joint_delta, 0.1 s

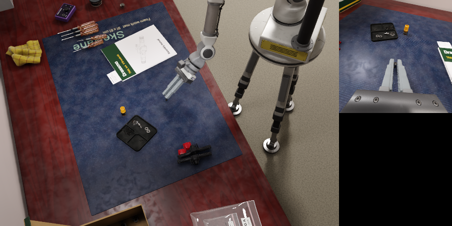R joints -38 50 25 112 19 -33 147, 354 534 46, 42 65 -63, 84 -54 0, 9. Torso joints 218. Camera -109 1380 1456, 25 -46 -85, -91 -42 -4

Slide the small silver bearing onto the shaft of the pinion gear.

R519521519518453432521491
